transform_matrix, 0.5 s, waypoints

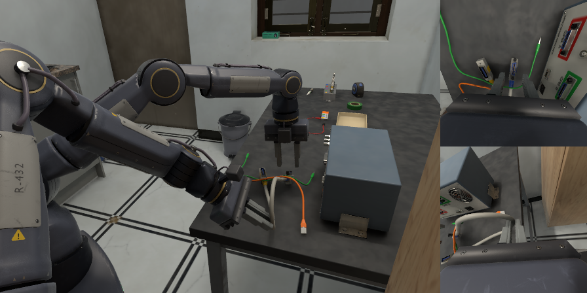R 491 -5 870, 65 -42 -63, -69 -67 -28, 8. L 678 155 877, 3 -11 -99, 67 -73 10, 38. Camera 196 -403 1320, 39 79 -47, 88 -46 -5
right matrix: 0.306 -0.692 0.654 0.491 -0.620 -0.666 -0.415 -0.005 0.723 -0.278 -0.633 0.870; gripper: 0.008
left matrix: 0.738 0.674 0.033 0.678 0.673 -0.732 -0.110 0.155 -0.049 0.104 -0.993 0.877; gripper: 0.038

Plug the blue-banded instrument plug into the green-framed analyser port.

right matrix: 0.304 -0.692 0.655 0.491 -0.621 -0.665 -0.415 -0.005 0.723 -0.280 -0.632 0.870; gripper: 0.000
left matrix: 0.776 0.630 0.032 0.680 0.630 -0.771 -0.093 0.151 -0.034 0.092 -0.995 0.836
